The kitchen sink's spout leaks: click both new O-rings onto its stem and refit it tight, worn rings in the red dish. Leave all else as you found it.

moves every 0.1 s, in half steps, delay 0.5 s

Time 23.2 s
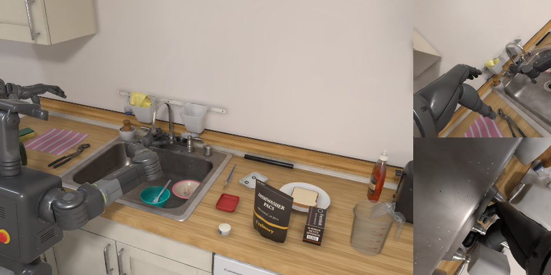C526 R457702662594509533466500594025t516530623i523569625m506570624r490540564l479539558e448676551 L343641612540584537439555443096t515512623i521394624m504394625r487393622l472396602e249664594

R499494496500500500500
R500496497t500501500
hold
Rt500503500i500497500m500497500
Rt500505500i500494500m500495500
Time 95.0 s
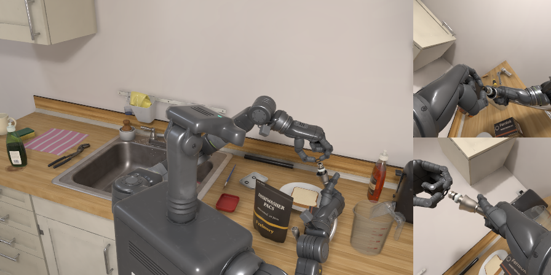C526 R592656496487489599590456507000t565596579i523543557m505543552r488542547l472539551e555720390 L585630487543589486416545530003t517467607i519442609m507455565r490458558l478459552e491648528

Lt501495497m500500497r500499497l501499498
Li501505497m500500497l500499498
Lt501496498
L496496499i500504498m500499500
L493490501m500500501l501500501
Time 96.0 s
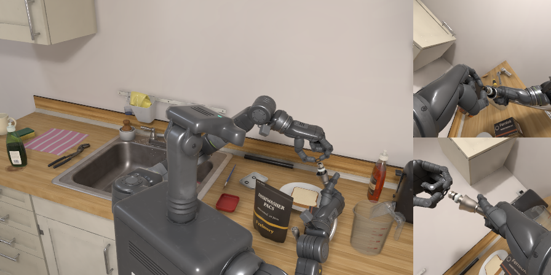C526 R592656496487489599590456507000t565596579i523543557m505543552r488542547l472539551e555720390 L584629487543589486416545530004t518467607i518441608m507455564r490458557l478459552e491648528

L417518578494444514500
L417522581494444514500
L420526578494444514500
L423538575496444513500
L428552570497448511500
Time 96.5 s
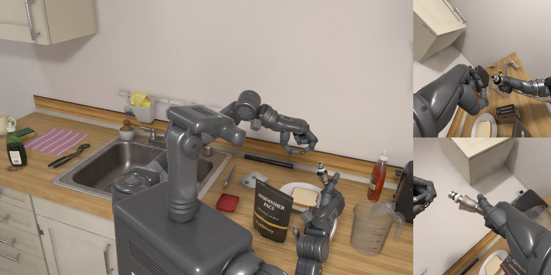C526 R592656496487489599590456507000t565596579i523543557m505543552r488542547l472539551e555720390 L575628495542591492410542513004t518467607i518441608m507455565r490458558l479459553e483646532

L437568561500452508500
L444582554504456504500
L448592550506458503500
L450596549506460500500
L451598548506460500500
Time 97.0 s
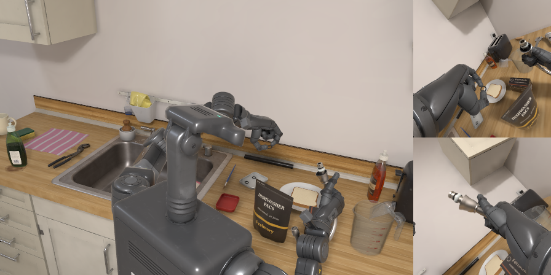C526 R592656496487489599589456507000t565596579i523543557m505543552r488542547l472539551e556720390 L552637519530595507413531460004t518467607i518441608m507456565r490458558l479459553e463645537

L450598546506460500500e446534488
L456596543504464501500e456528487
L461594538501468504500
L473586527497476506500
L483582517493486507500
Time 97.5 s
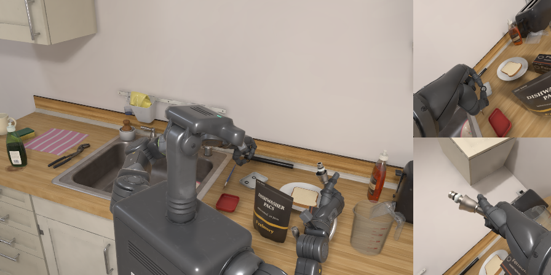C526 R592656496487489599589456507000t565596579i523543557m505543552r488542547l472539551e556720390 L538657533524595519432530433004t518467607i518441608m507456565r490458558l479459553e446655537

L493578510487494507500
L499576504486498508500
L501570499486498508500
L503564497486500508500e500512497
L501550499489500506500
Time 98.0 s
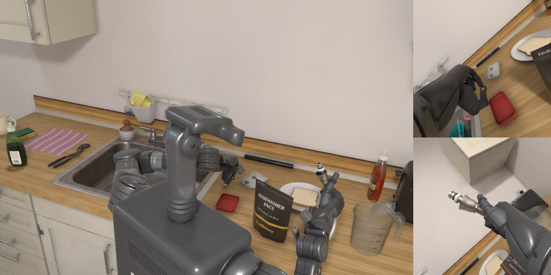C526 R592656496487489599589456507000t565596579i523543557m505543552r488542547l472539551e556721390 L527682544515595527455530416004t518467607i518441608m507456565r490458558l479459553e435663534

L500532500493500504500
L500516497496500501500
L500504497
L500498497500500500500
hold
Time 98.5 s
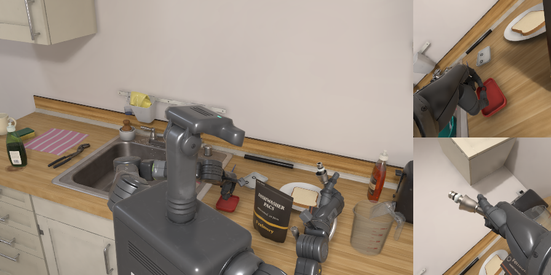C526 R592656496487489599589456507000t565596579i523543557m505543552r488542547l472539551e556721390 L526704545507599514455515412004t518467607i518441608m507456565r490458558l479459553e434669532

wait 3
L504496499
hold
hold
L500498497
hold
hold
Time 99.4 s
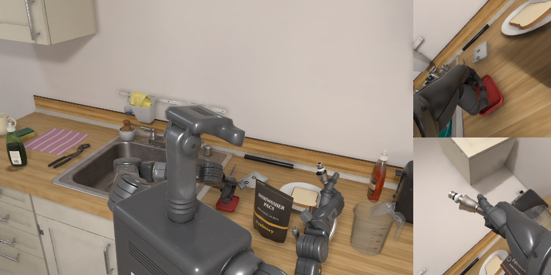C526 R592656496487489599589456507000t565596579i523543557m505543552r488542547l472539551e556721390 L526708545505599511455512411004t518467607i518441608m507456565r490458558l479459553e434670531

L501502499499500501500
L504510499496500501500
L506516500494500503500
L506520500494500503500
L504518499
L503512497497500503500
L501506499
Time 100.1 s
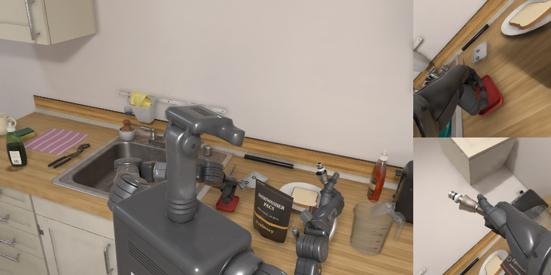C526 R592656496487489599589456507000t565596579i523543557m505543552r488542547l472539551e556721390 L526708545505599510455511411004t518467607i518441608m507456565r490458558l479459553e435670531

hold
hold
hold
L500500497
L500502497497500500500
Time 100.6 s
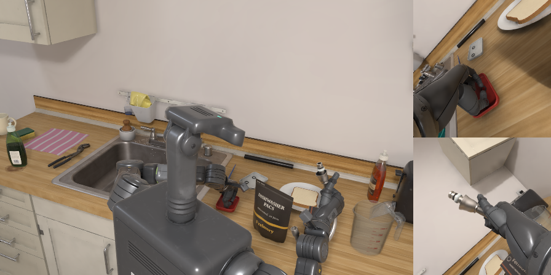C526 R592656496487489599589456507000t565596579i523543557m505543552r488542547l472539551e556721390 L527712545503600506455507411004t518467607i518441608m507456565r490458558l479459553e436672531

L501502499
L501498499500500500500
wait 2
L500502497
L500502497499500501500
L500502497
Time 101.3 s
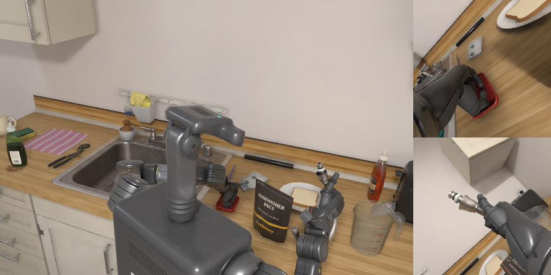C526 R592656496487489599589456507000t565596579i523543557m505543552r488542547l472539551e556721390 L527714545503600505455505411003t518467607i518441608m507456565r490458558l479459553e436672531

hold
hold
L499500499t500498499i500502499
L499498499t500499500i500501500
L500496497501500499500t500501500i500499500
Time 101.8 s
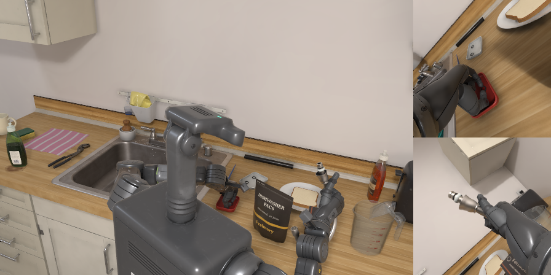C526 R592656496487489599589456507000t565596579i523543557m505543552r488542547l472539551e556721390 L527714545502600505455505411003t518467606i518441608m507456565r490458558l479459553e436672531

Lt500502500i500498500
Lt500503501i500497500
Lt500504500i500494500m500501503r500501502l500501502
L501496499i499496500m500501505r500502503l500501504
L501494499r500502503
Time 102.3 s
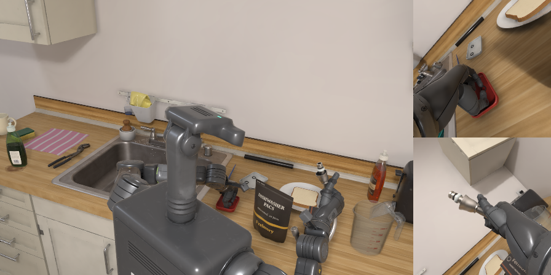C526 R592656496487489599589456507000t565596579i523543557m505543552r488542547l472539551e556721390 L527714545502600504455505411004t518467606i518441608m507456565r490458558l479459553e436672531

L500488497503500500500i499499500r500500502
L500484497504500499500r500500502
L500478497506500497500m500500501r500500502l500501501
L499476499506500497500t499500500m500500503r500500502l500500501
L499482499504500499500r500500502l500500502
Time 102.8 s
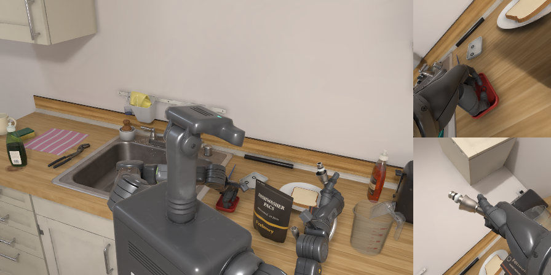C526 R592656496487489599589456507000t565596579i523543557m505543552r488542547l472539551e556721390 L527713545503600505455506411010t518471606i518436608m507457568r490459560l478460555e436672531

Lm500500502r500500502
Lm500500501r500500502
Ll501501501
L500496497t500502500i500498499
L500484497500502500500m500500501
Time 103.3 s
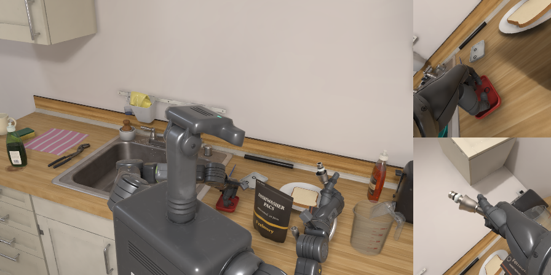C526 R592656496487489599589456507000t565596579i523543557m505543552r488542547l472539551e556721390 L528709545504600508455509411011t518472606i517435608m507457572r490460563l478460557e436671531

L500466497500506500500
L501438499501512501500i500499500
L503414497500518503500
L504392493499524504500e504450516
L509380489499526504500e511444517
L519378479499528504500
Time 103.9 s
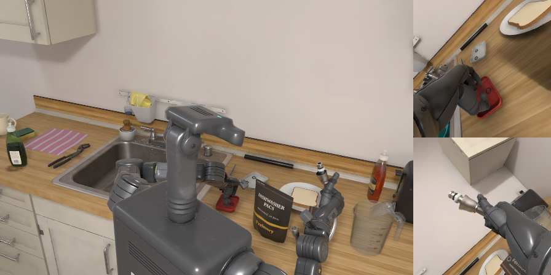C526 R592656496487489599589456507000t565596579i523543557m505543552r488542547l472539551e556721390 L527708545504600509455510411013t517473606i517433607m507457574r490460566l479461559e436671531

L530384468499530504500
L542390454500534506500
L549394447500534506500
L553396443497534506500
L554398441497534506500
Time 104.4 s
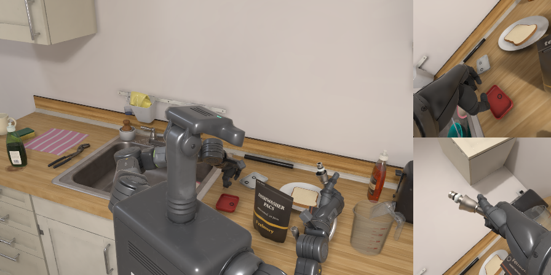C526 R592656496487489599589456507000t565596579i523543557m505543552r488542547l472539551e556721390 L528685545503600508440509420014t517473606i517432607m507457574r490460566l479461559e437660535

L556402440499536504500
L557408436500538506500
L563424430499540507500
L569438424499544507500
L576456417497548506500
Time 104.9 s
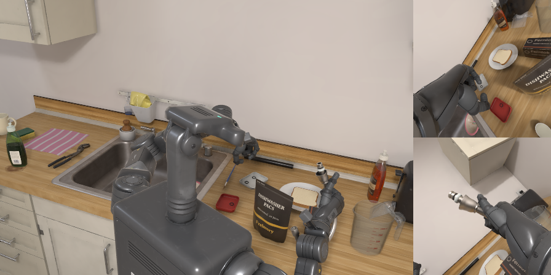C526 R592656496487489599590456507000t565596579i523543557m505543552r488542547l472539551e556721390 L539657534501600506419504441014t517473606i517432607m507457574r490460566l479461559e454649538

L582466412497550506500
Re503498500 L585472409499552507500e588464450
L582474409499552507500e578452446
L575482416497548506500e557446450
L564490431499538504500e546452452
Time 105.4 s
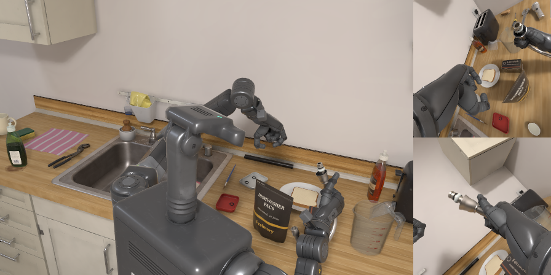C526 R592656496487489599590456507000t565596579i523543557m505543552r488542547l472539551e556721390 L555635517497600505404498474014t517473606i517432607m507457574r490460566l479461559e478635534

L547500454499526501500
L531512472499516501500
L516514487
L504510496
L499506499
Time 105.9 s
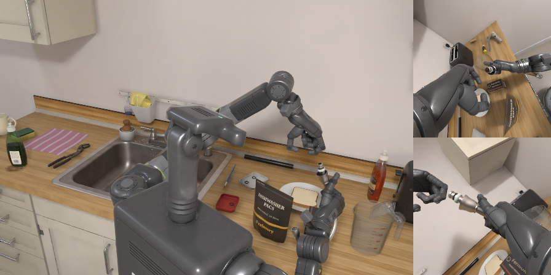C526 R592656496487489599590456507000t565596579i523543557m505543552r488542547l472539551e555721390 L574629496492600505402491516014t517473606i517432607m507457574r490460566l479461559e499624521

hold
hold
hold
hold
hold
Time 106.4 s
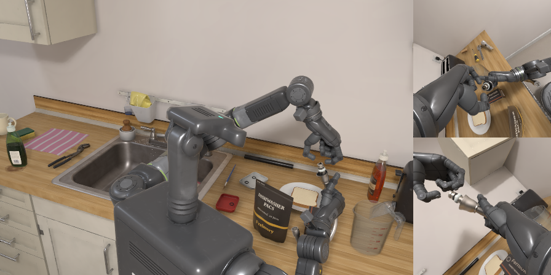C526 R593656496487489599590456507000t565596579i523543557m505543552r488542547l472539551e556721390 L585631487491599506406489533014t517473606i517432607m507457574r490460566l479461559e506622515

L494498500
hold
hold
L497498500
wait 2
L500502497
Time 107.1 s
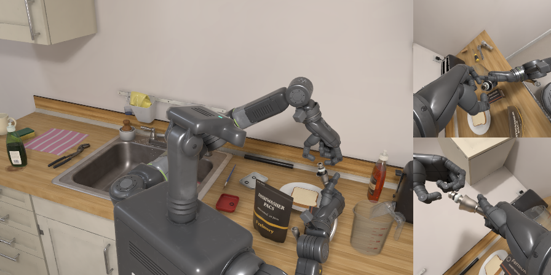C526 R593656496487489599590456507000t565596579i523543557m505543552r488542547l472539551e556721390 L584631487491599506406489532014t517473606i517432607m507457574r490460566l479461559e505622515

L501506496
L503508494
L503508497
L500506497
L499502499
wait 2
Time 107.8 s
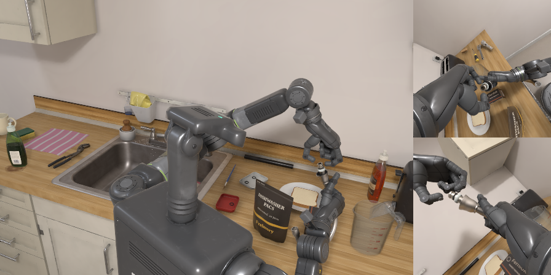C526 R592656496487489599590456507000t565596579i523543557m505543552r488542547l472539551e556721390 L585633487491599506406490532014t517473606i517432607m507457574r490460566l479461559e506623515

hold
Lt500495500i500505500
hold
Li500505500
Li500505500
Lt500499500i500505500
Lt500498500i500499500
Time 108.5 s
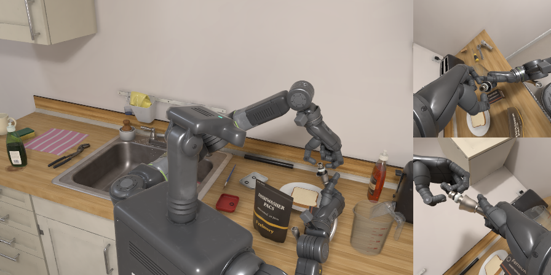C526 R592656496487489599590456507000t565596579i523543557m505543552r488542547l472539551e556721390 L586634486491599506406489532013t517473606i517433607m507457574r490460566l479461559e506624515

Lt501497498i501505497m500500499
Lt502485492i503516490m500500497r500500498l500500498
Lt504476484i506525481r500500497
Lt503473481i504527478m500500497r500500497l501500497
Lt503471480i503528478m500500497r500500497
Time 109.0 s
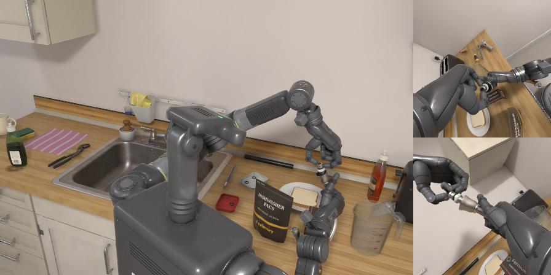C526 R592656496487489599589456507000t565596579i523543557m505543552r488542547l472539551e555721390 L586634486491599506406490532006t517469607i518439609m507457574r490460566l479461559e506624515

Lm500500497r500500497l501499497
Lm500500497r500500497
Li507529477m500500497r500500497l500500498
Lm500500497r500499497l500500498
hold
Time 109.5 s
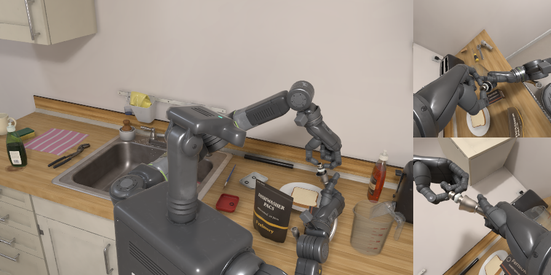C526 R592656496488489599589456506000t565596579i523543557m505543552r488542547l471539551e555721390 L586634486491599506406489532004t517467606i519439608m507457571r490460563l479461557e506624515

Lm500500497r500499498l500499498
R497496500497502500500
L499498499501500499500
Lm500498499r499499499l500499499
hold
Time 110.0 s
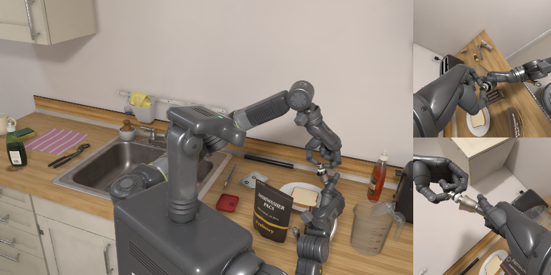C526 R592656496487489599589456507000t565596579i523543557m505543552r488542547l471539551e556721390 L586634486491599506406490533004t517466607i518438609m507457566r490460559l479460553e506624515

hold
hold
hold
L496496499
L494494500
hold
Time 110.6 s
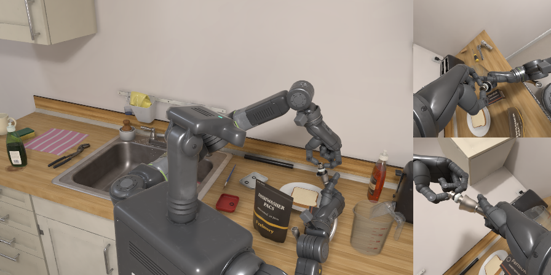C526 R593656496488489599590456506000t564596578i523543557m505543552r488541547l471539551e555721390 L586634486491599506406490533005t517466607i518438609m507455563r490458556l478459551e506624515

hold
hold
L496492499
L494490500
R499500499
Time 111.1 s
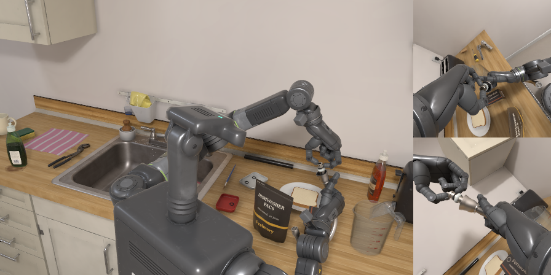C526 R592655496488489599589456506000t564596578i523543557m505543552r488542547l471539551e555721390 L585633486491599506406490533005t517466607i518438609m507455563r490458556l478458551e506624515

hold
hold
L496490499
L494488500
hold
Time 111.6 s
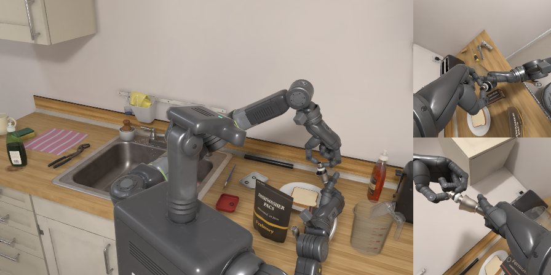C526 R592655496488489599589456506000t565596578i523543557m505543552r488542547l472539551e555721390 L585633487491599506406490533005t517466607i518438609m507455563r490458556l478458551e506623515

hold
hold
L494488500
hold
L494488500
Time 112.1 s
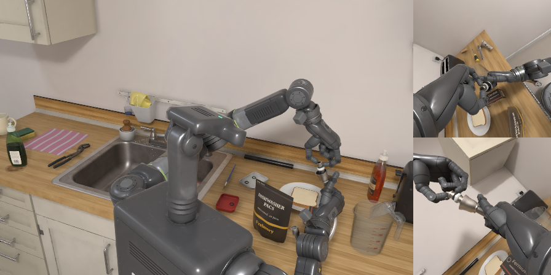C526 R592655496488490599589455506000t565596578i523543557m505543552r488542547l472539551e556721390 L585633487491599506406490533004t517466607i518438609m507455563r490458556l478458551e506623515

Li507530475r500499499
hold
hold
L494486500
hold
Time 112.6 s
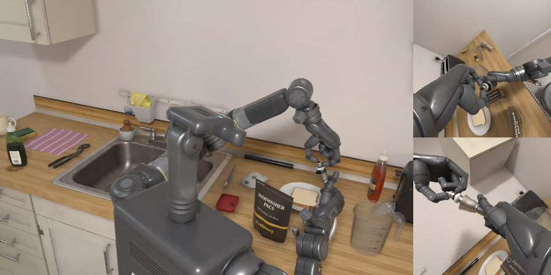C526 R592655496488490599589455506000t565596578i523543557m505543552r488542547l472539551e556720390 L585632487491599506406490533004t517465607i518438609m507455563r490458556l478458551e506623515

L494486500
L494486500
hold
hold
L494484500
